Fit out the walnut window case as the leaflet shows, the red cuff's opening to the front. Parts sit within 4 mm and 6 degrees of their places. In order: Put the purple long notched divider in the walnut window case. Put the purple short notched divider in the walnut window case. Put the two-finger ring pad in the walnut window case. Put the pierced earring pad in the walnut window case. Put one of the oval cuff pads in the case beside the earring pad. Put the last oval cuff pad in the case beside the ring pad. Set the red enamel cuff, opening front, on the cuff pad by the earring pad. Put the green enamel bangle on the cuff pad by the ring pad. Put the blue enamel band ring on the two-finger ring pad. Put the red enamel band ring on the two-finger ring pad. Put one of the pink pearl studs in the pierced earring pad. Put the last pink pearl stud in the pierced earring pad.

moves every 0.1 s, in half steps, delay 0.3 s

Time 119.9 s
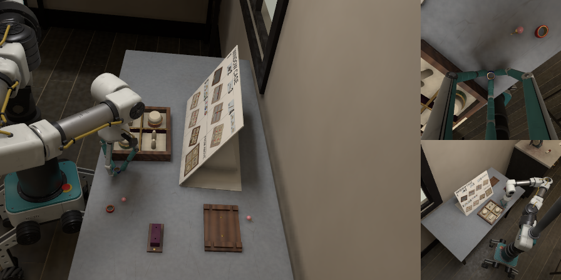C543 R454717443500600500406500467019t500484699i514508699m486508699e402635372

R534414551500504500500
R552430574500506500500
R565448595500506500500
R573470608500508500500
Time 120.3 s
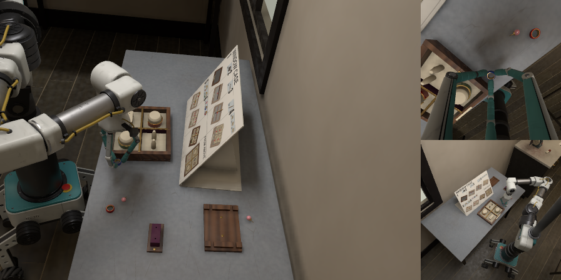C543 R457705446500600500405500468019t500484699i514508699m486508699e408635373

R575486611500508500500e650490567
R570496605500508500500e630488571
R563500594500508500500e608486568
R547506574e576492552
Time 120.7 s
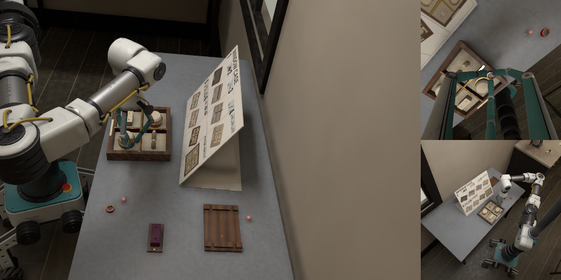C543 R468698462500600500404500471019t500484699i514508699m486508699e433634381

R534512554501504498500
R518518531
R506522516i493495498m509496497
hold
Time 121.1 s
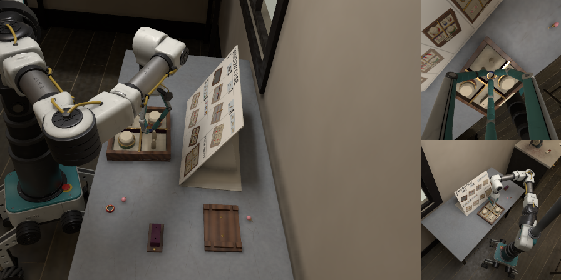C543 R477699474499600500403499475019t500484699i514508699m486508699e449632392

R499510502
hold
hold
hold
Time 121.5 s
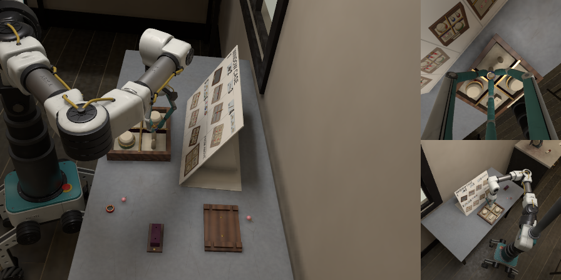C543 R479702477500600500403500475019t500484699i514508699m487509699e451633393

hold
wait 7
R496502502499500502500
R496506502498502503500i491496497m507494497
R496512502
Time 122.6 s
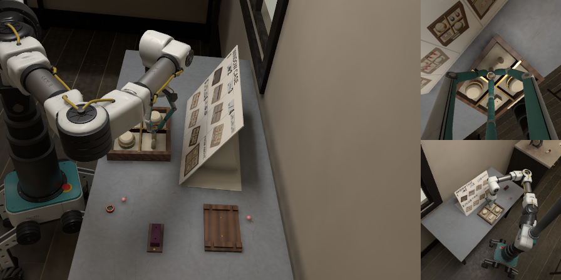C543 R479703477500600500403500475019t500484699i515508699m487509699e451633393

R497514501
R497520501
R496526499i493495498m509496497
R497530501
